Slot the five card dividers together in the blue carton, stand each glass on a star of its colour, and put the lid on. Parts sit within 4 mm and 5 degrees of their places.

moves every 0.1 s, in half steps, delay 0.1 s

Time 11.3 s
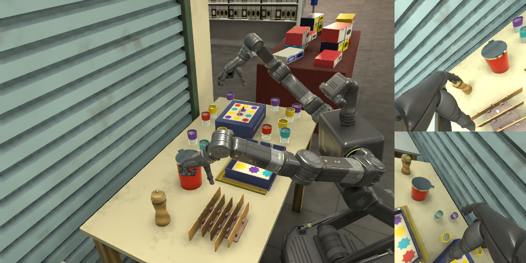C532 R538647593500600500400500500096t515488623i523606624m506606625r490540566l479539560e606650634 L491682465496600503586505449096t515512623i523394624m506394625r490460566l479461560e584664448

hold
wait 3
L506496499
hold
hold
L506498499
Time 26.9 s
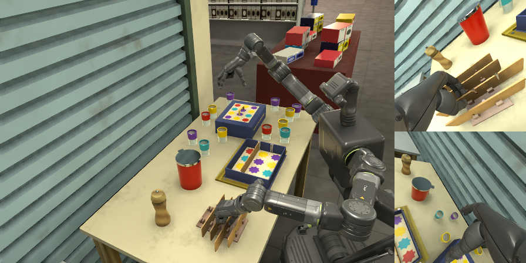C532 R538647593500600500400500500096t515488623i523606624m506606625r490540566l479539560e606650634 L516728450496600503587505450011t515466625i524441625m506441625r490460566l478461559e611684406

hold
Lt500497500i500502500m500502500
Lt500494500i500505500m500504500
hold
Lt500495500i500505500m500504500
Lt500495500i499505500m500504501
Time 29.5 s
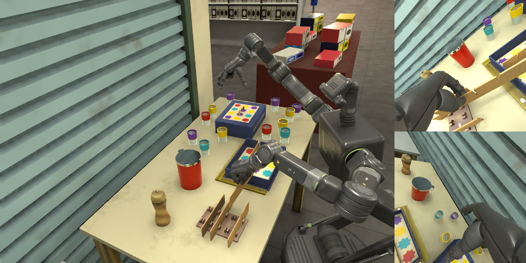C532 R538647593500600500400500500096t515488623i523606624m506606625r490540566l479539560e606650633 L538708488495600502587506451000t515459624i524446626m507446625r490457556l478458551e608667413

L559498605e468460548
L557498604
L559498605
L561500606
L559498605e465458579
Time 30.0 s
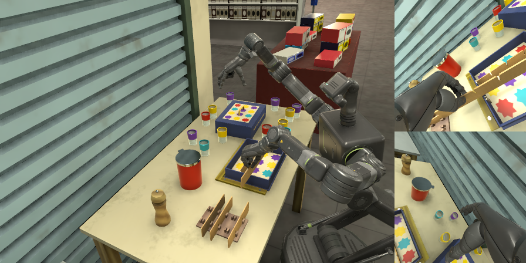C532 R538647593500600500400500500096t515488623i523606624m506606625r490540566l479539560e606649634 L550708512495600502587505451000t515459624i524446626m507446625r489457556l478458551e601660424

L558500603e468458586
L558502603e472458591
L550508586
L535518557
L520518529
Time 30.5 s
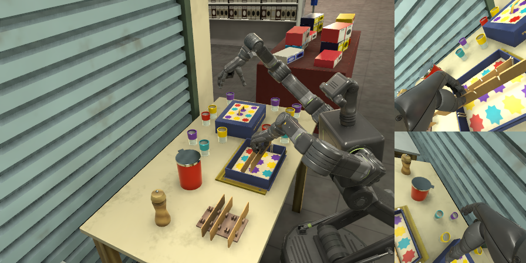C532 R538647594500600500400500500096t515488623i523606624m506606625r490540566l479539560e606649634 L564709536495600502587505451000t515459624i524446626m507446625r489457556l478458551e594650444

L508512510
hold
hold
hold
hold
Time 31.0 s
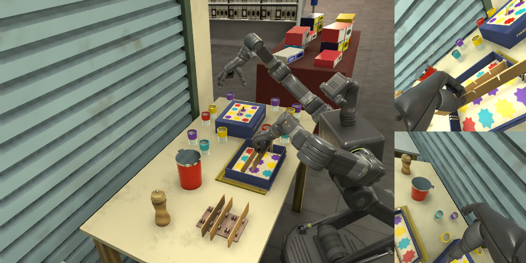C532 R538647593500600500400500500096t515488623i523606624m506606625r490540566l479539560e606650634 L566711540495600503587505451000t515459624i524446626m507446625r489457556l478458551e592650448

hold
L502498497
L503498495
hold
hold
hold
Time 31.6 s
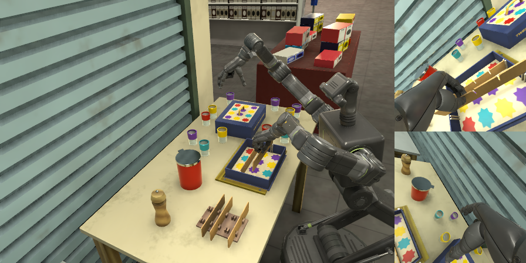C532 R538647594500600500400500500096t515488623i523606624m506606625r490540566l479539560e606650634 L566711540495600503587505451000t515459624i524446626m507446625r489457556l478458551e592650448

L502508497504498498500
L505516496507494497500
L506516494
hold
hold
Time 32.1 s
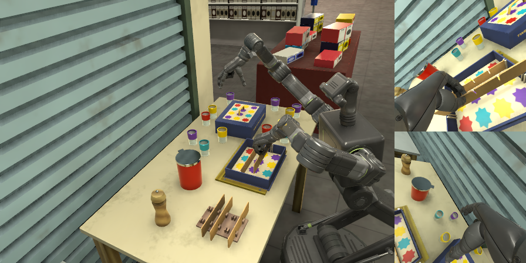C532 R538647594500600500400500500096t515488623i523606624m506606625r490540566l479539560e606650634 L567714540497600505588505454000t515459624i524446626m507446625r489457556l478458551e591652447

hold
L501506498
L500512500498498499500
L500516500
L500512500
L503508499
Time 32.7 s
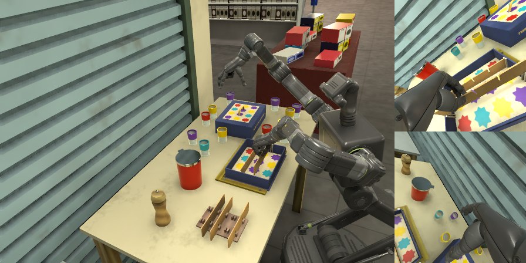C532 R538647594500600500400500500096t515488623i523606624m506606625r490540566l479539560e606650634 L566717540497600504589504455000t515459624i524446626m507446625r489457556l478458551e590653448

hold
Lt503484494m498509496
hold
hold
L504508498502500501500
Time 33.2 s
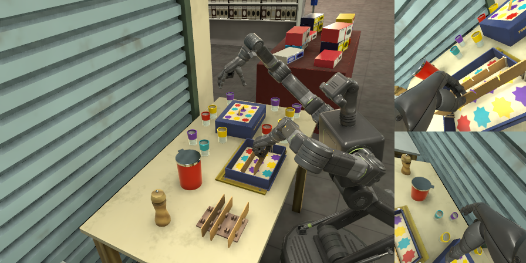C532 R538647594500600500400500500096t515488623i523606624m506606625r490540566l479539560e606650634 L567718540497600504589504454000t515459624i524446626m506446625r489457556l478458551e590653448

L504518498
L502528497
L502530497502500501500e494508506
L504534498e491512506
L503534499
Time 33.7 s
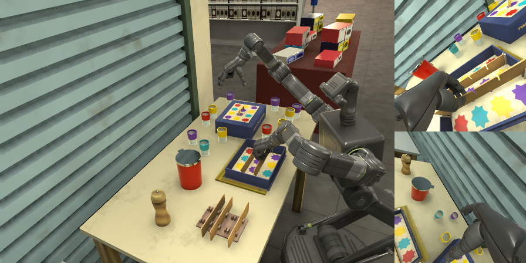C532 R538647594500600500400500500096t515488623i523606624m506606625r490540566l479539560e606650634 L567723540497600505589506454000t515459624i524446626m505446625r489457556l478458551e588655449

L503532499
L501526498t502488496i498506498m500506497
L502516497t501496499i499502499m500502499
Lt500501500i500499500m500499500
Lt500501500
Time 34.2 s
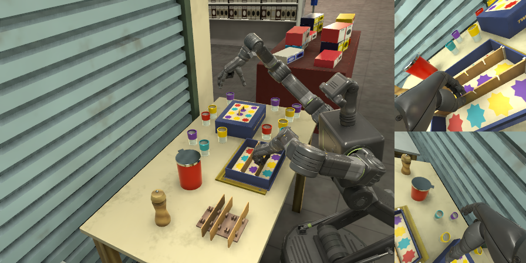C532 R538647594500600500400500500096t515488623i523606624m506606625r490540566l479539560e606650634 L567730540497600506589506454000t515460625i524446626m505446625r489457556l478458551e586659450

L501498498t500502500i500498500m500498500
L501496498t500502500i500498500m500498500
L501494498t500504500i500496500m500496500
Li500496500m500497500r500501502l500501501
Lm500499500r500502504l500502504
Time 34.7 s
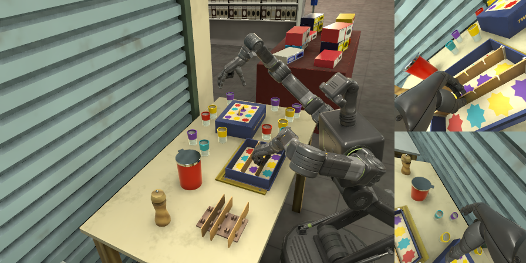C532 R538647594500600500400500500096t515488623i523606624m506606625r490540566l479539560e606650634 L567730540497600506589506454007t515464625i524442626m505441625r489457556l478458551e586659450

Li500499500r501503505l501502506
Lm501500500r500501506l501501503
Lr500500504l501500502
L499484494r500499503l500500502
L493462489r500500502
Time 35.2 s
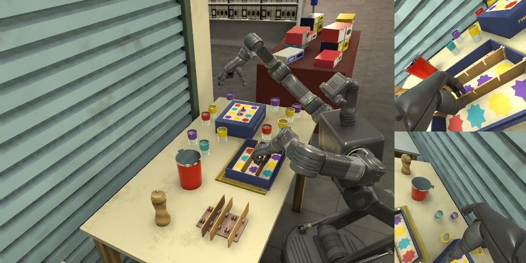C532 R538647594500600500400500500096t515488623i523606624m506606625r490540566l479539560e606650634 L567729540497600506589506454010t515465625i524440626m506441625r490459563l478460556e586659450

L477446469499500502500r500500502l500500502
L457446445e534486441
L438456421497502501500r500501501
L429474410r500501501l501500501
L425488406
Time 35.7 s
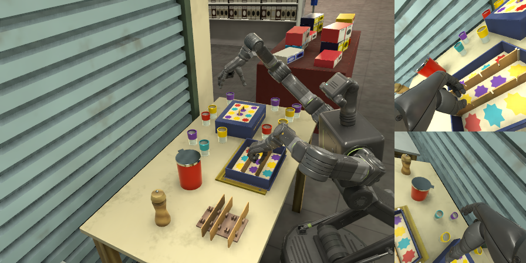C532 R538647594500600500400500500096t515488623i523606624m506606625r490540566l479539560e606649634 L559719531496600505589506454010t515465625i524440626m506441625r490459565l478460558e592656439

L425496408l500501501
L425498408499502502500l500501501e527528446
L427498409
L425496408
L425498408
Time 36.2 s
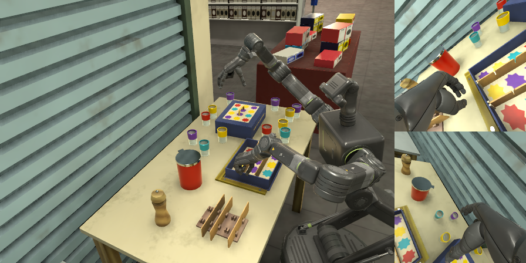C532 R538647593500600500400500500096t515488623i523606624m506606625r490540566l479539560e606650634 L538718506496600504588505453010t515465625i524440626m506441625r490460566l478461560e600665422

L425498408499502502500
L427498409
L425498408497502501500e498522492
L425500408e496522495
L426504411e489520503
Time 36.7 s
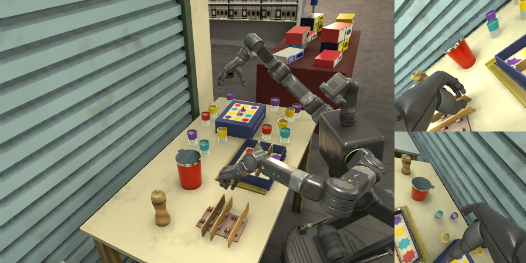C532 R538647593500600500400500500096t515488623i523606624m506606625r490540566l479539560e606650634 L519718484496600503587505452010t515465625i524440626m506441625r490460566l478461560e601672418

L429514413499502502500
L442520431
L461528452
L482522477
L495512490
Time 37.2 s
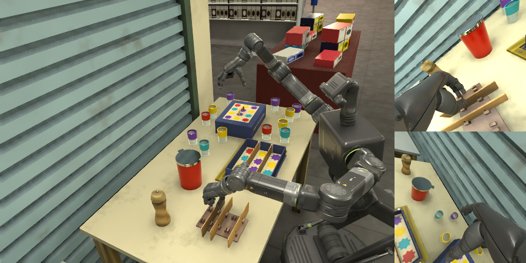C532 R538647593500600500400500500096t515488623i523606624m506606625r490540566l479539560e607649634 L505722468496600503587505451010t515465625i524440626m506441625r490460566l478461560e598677419

L501502498
hold
hold
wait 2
L503496502
L502496504
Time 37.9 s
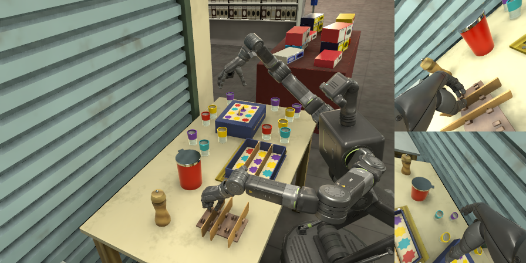C532 R538647593500600500400500500096t515488623i523606624m506606625r490540566l479539560e607649634 L504724467495600503587505451010t515465625i524440626m506441625r490460566l478461560e597679419

hold
hold
hold
L502510501
L502522501
L503526499
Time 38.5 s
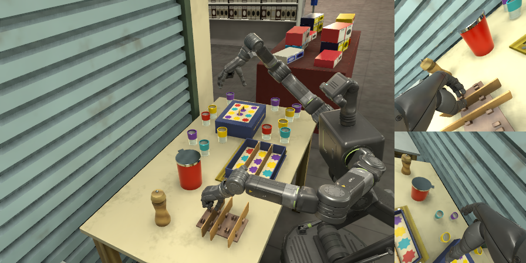C532 R538647593500600500400500500096t515488623i523606624m506606625r490540566l479539560e607649634 L504725467495600503587505451010t515465625i524440626m506441625r490460566l478461560e597679419

L503520499
L503512499
hold
hold
Lt500496500i500503500m500503500
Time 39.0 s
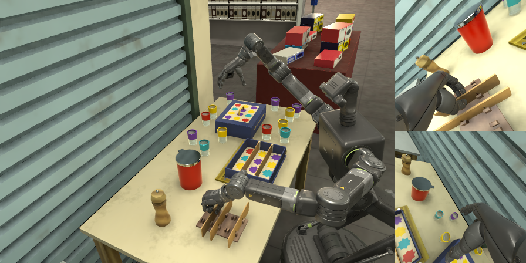C532 R538647593500600500400500500096t515488623i523606624m506606625r490540566l479539560e607649634 L504730467495600503587505451010t515465625i524440626m506441625r490460566l478461560e597681418

Lt500494500i500506500m500505500
Lt500494500i500506500m500505500
Lt500494500i500506500m500505500
Lt500497499i500502499m500501499
Lt501491497i499504498m499503498r500500499l500500499
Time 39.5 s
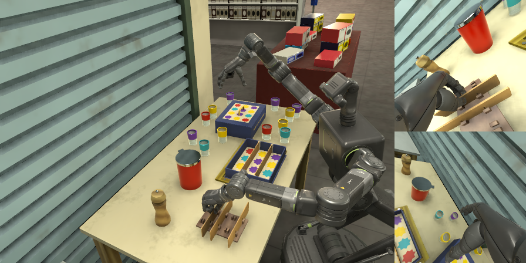C532 R538647593500600500400500500096t515488623i523606624m506606625r490540566l479539560e607649634 L504729467495600503587505451000t515461625i524446626m507445626r490460566l478461560e597681418

Lt502484494i498507497m499506497r500500497l501500497
Lt502481492i497509496m499508496
Lr500500497l501499497
Li498510496m500509496r500500497l501499497
L502484501r500500497
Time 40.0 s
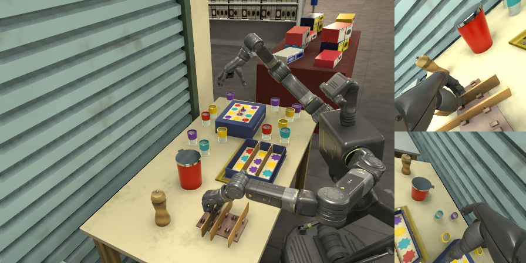C532 R538647593500600500400500500096t515488623i523606624m506606625r490540566l479539560e607649634 L504729467495600503587505451000t514459624i524446625m506446625r490460562l479460556e597681418

L502464501498502499500r500500497l500500498
L501438503e498474511
L503420502t502482493r500499497l500500498e500464512
L506414509499508502500e499466513
L513422517500522500500
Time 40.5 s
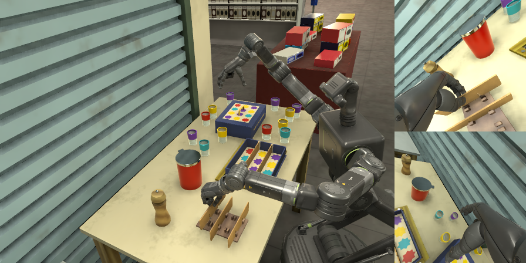C532 R538647593500600500400500500096t515488623i523606624m506606625r490540566l479539560e606650634 L505716467496600502586505449000t515459624i525447625m507446625r490460558l479460553e597675420

L527442540500532500500i497508497r500499499l500499499
L547470567500538500500
L563490591500540500500
L569496597500540500500i498509496r499499499l500499499e494500506
L569498597500542500500e489498510
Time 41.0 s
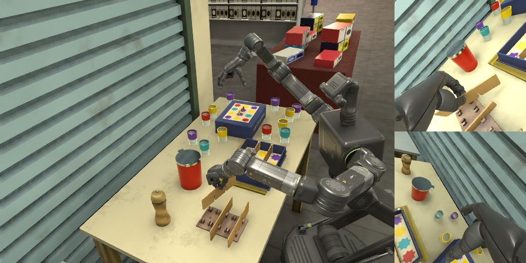C532 R538647593500600500400500500096t515488623i523606624m506606625r490540566l479539560e607649634 L515708484496600503566505425000t515459624i524446625m507446625r490459557l478459552e596674422

L567500596500542500500e485498517
L566502598501542498500e482500522
L566500598501540498500e479498527
L569500597501542498500e475500532
L569500597500542500500e472502537
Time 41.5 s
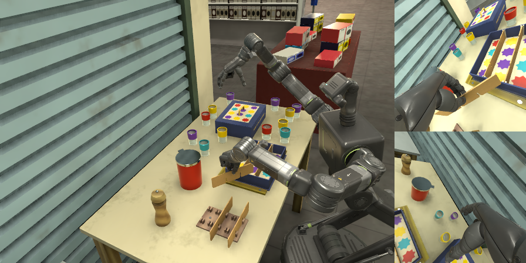C532 R538647593500600500400500500096t515488623i523606624m506606625r490540566l479539560e606650634 L530709505498600504540505408000t515459624i524446625m507446625r490458556l478458551e593673425

L567498596500542500500e472500541
L567500596500542500500e466504550
L567500596501542498500e465506556
L565502595501540498500e466502561
L567498596501540498500
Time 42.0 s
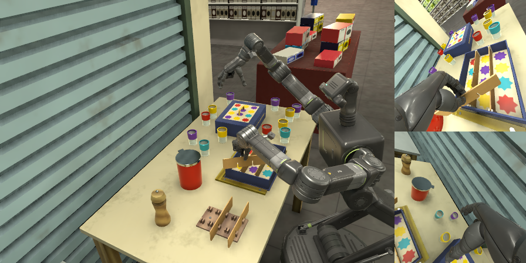C532 R538647593500600500400500500096t515488623i523606624m506606625r490540566l479539560e606650634 L546709529500600504505504400000t515459624i524446625m507446625r490458556l478458551e586673436

L567502596500542500500
L567500596500542500500
L565500595502542501500e472506586
L565502595503540499500e477504589
L565504592501538498500e482506593
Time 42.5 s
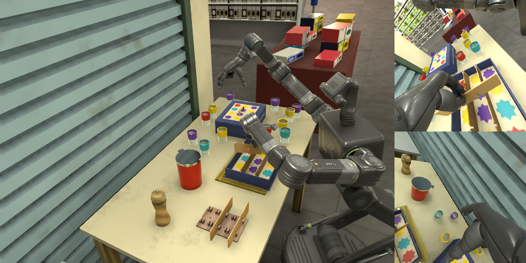C532 R538647594500600500400500500096t515488623i523606624m506606625r490540566l479539560e606650634 L564710555501600504467504406000t515459624i524446625m507446625r490458556l478458551e578674459

L557510578500532500500e487512581
L542518554502524501500e491514560
L524520527502514501500
L509510508501506498500
hold
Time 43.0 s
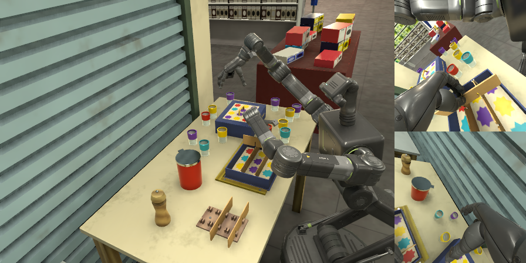C532 R538647594500600500400500500096t515488623i523606624m506606625r490540566l479539560e606649633 L572714568503600504450505413000t515459624i524446625m507446625r490458556l478458551e576677472

hold
hold
Li498508497m498509495r500499499
hold
L500498496
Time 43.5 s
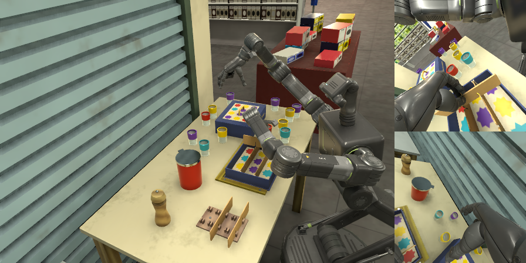C532 R538647594500600500400500500096t515488623i523606624m506606625r490540566l479539560e606649634 L572714568503600504450505413000t515459624i524446625m506446625r490457556l478458551e575677472

hold
hold
L502498497
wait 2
L502506497502502501500
L502514497
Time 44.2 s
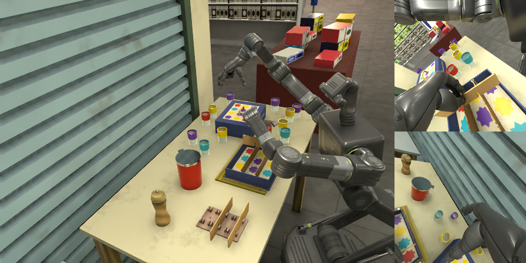C532 R538647594500600500400500500096t515488623i523606624m506606625r490540566l479539560e606649634 L572714567503600504450505413000t515459624i524446625m505446625r490457556l478458551e575677472

L501516498503500499500
L501512498
L503510499
L503508499
hold
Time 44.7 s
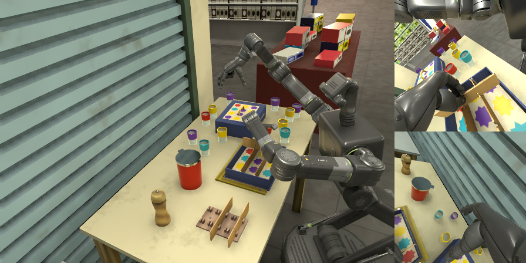C532 R538647594500600500400500500096t515488623i523606624m506606625r490540566l479539560e606650634 L572717567503600505450506413000t515459624i524446625m505446625r490457556l478458551e575679471

L504500498
hold
L502498497
hold
L501504498
L501512498
L501522498
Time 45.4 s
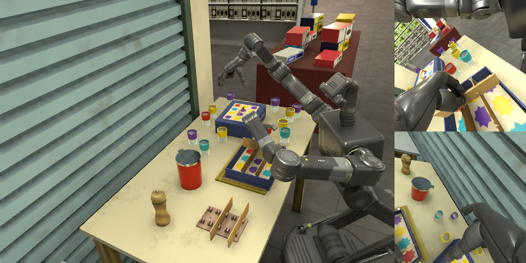C532 R538647594500600500400500500096t515488623i523606624m506606625r490540566l479539560e606649634 L572719567503600505450506413000t515459624i524446625m505446625r490457556l478458551e575681471

L501526498
L501528498
L501526498503502499500e498512499
L502526497e499512494
L502524497500500500500
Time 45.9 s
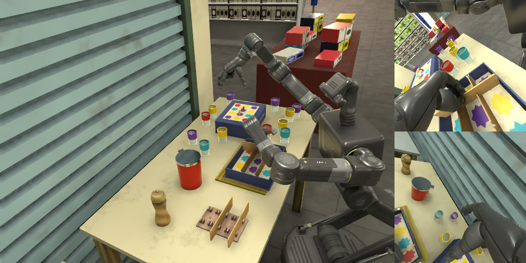C532 R538647594500600500400500500096t515488623i523606624m506606625r490540566l479539560e606649634 L572724567504600506450507414000t515459624i524446625m505446625r490457556l478458551e574684471

L502524497
L501520498
L503516499t501491497i499505498m500504498
L501508498t499500500i500501500m500501500
Lt500501500i500499500m500499500
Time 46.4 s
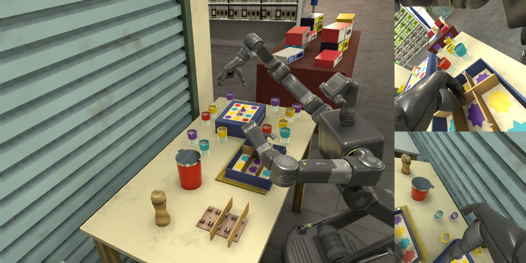C532 R538647594500600500400500500096t515488623i523606624m506606625r490540566l479539560e606650634 L572730567504600506450507414000t515459624i524446625m505446625r490457556l478458551e574686470

L502498497t500501500i500498500m500498500
L501496498t500502500i500497500m500498500
L501494498t500502500i500497500m500497500
Lt500504500i500496500m500497500
L504494498i500498500r500501504l500501503
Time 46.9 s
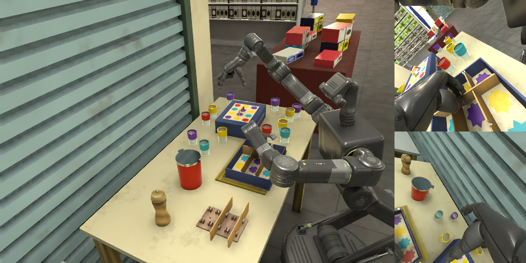C532 R538647594500600500400500500096t515488623i523606624m506606625r490540566l479539560e606650633 L572730567504600506450507414006t514463625i524442626m505443625r490457556l478458551e574686470

Lt501502500r500501503
Lt501501500m501499500r500502507l501502506
Lr500501504l500501503
L501494498l500500503
L500472496r500500502l500500502
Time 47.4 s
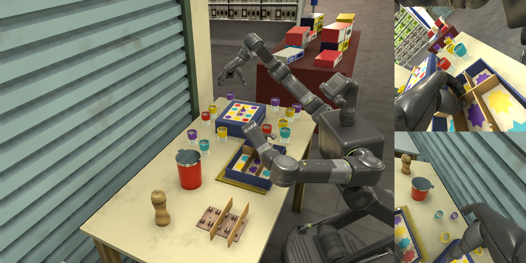C532 R538647594500600500400500500096t515488623i523606624m506606625r490540566l479539560e606650633 L572730567504600506450507414010t515466625i524441626m506440625r490459562l478460556e574686470

L496448488501496498500r500500502
L481450462501484498500r500500502
L466466434500470500500r500500502l501500501e513474426
L455486413500462500500e519476410
L452492404500460500500
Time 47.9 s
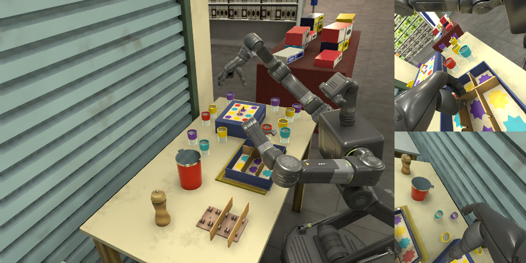C532 R538647594500600500400500500096t515488623i523606624m506606625r490540566l479539560e606650633 L568722561504600506458507409010t515466625i524441626m506440625r490459565l478460558e575682463

L448498402500458500500l500501501
L448498402500458500500
L449498404498460499500e535490421
L449498404498460499500
L449498404499460502500
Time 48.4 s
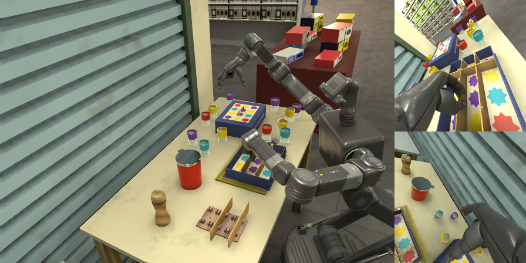C532 R538647593500600500400500500096t515488623i523606624m506606625r490540566l479539560e606650634 L555721538502600507492507401010t515466625i524441626m506440625r490460566l478461560e582680440

L448500402499458502500
L448498402500458500500e543494439
L448498402498458499500
L449498404498460499500
L449498404497460501500
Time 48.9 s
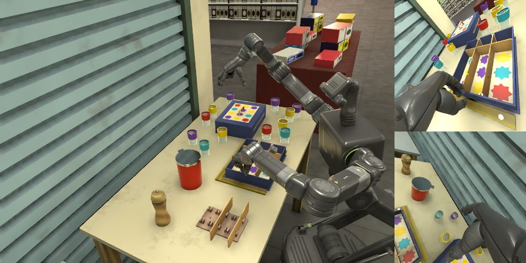C532 R538647593500600500400500500096t515488623i523606624m506606625r490540566l479539560e607649634 L541721512499600507530507405010t515466625i524441626m506440625r490460566l478461560e594678423

L447498403499458502500
L447498403499458502500e532496468
L449500404500458500500e529496473
L449498404498458499500e525494478
L448498406498460499500e520496484
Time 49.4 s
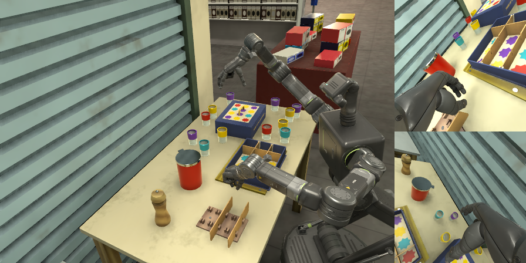C532 R538647593500600500400500500096t515488623i523606624m506606625r490540566l479539560e606650634 L529722491497600506558506419010t515466625i524441626m506440625r490460566l478461560e600678416

L448496406499460502500
L450498407499460502500
L452500411499462502500
L464510430498470499500
L477518457498480499500
